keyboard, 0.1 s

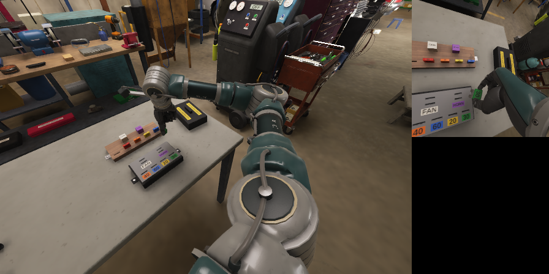R -170 423 444, -1 95 -31, -14 30 94, 13, tips 16 27 124, 16 66 125, 6 45 63, -10 43 56, -22 42 51. Base. Camera 550, 0 72 69, 100 0 0

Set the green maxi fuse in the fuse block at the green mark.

> d2 s3 e2 l4 x13
